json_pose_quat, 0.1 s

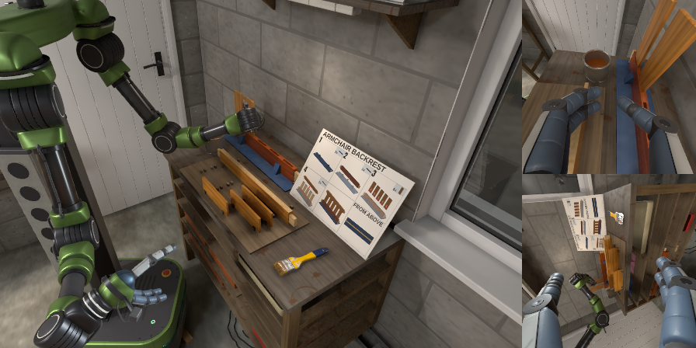R 402 -459 218, 65 67 -35, -29 -21 -93, 126, tips 0 -75 146, 12 74 147, -12 74 147. L 560 320 198, -42 67 -62, 84 54 2, 21, tips 0 19 145, 12 -19 147, -12 -18 147. Base. Camera 640 -993 901, 0 81 -59, 100 0 0
{"right": {"position": [0.402, -0.459, 0.218], "rotation": [0.534, -0.753, 0.332, -0.195], "gripper": 0.126, "thumb": [0.000, -0.075, 0.146], "index": [0.012, 0.074, 0.147], "middle": [-0.012, 0.074, 0.147]}, "left": {"position": [0.560, 0.320, 0.198], "rotation": [0.381, -0.426, -0.791, -0.217], "gripper": 0.021, "thumb": [0.000, 0.019, 0.145], "index": [0.012, -0.019, 0.147], "middle": [-0.012, -0.018, 0.147]}, "base": [0.000, 0.000, 0.000]}

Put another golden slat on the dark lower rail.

{"left": {"position": [0.541, 0.287, 0.194], "rotation": [0.299, -0.443, -0.827, -0.175], "thumb": [0.000, 0.020, 0.145]}}
